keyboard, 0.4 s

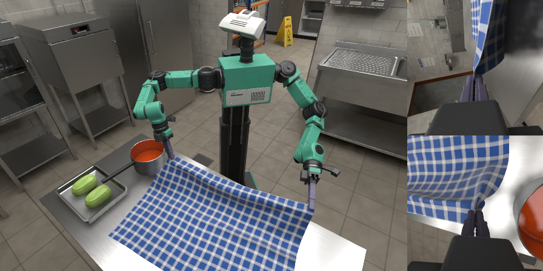R -178 709 767, 19 96 -21, -79 28 55, 2. L 351 715 489, -29 32 -90, 9 95 31, 2. Camera 831, -3 61 79, 100 4 0

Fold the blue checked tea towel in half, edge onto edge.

R> a6 r88 s4 k15 e4 l15 x1 L> a8 r90 s12 k9 q3 j2 x2
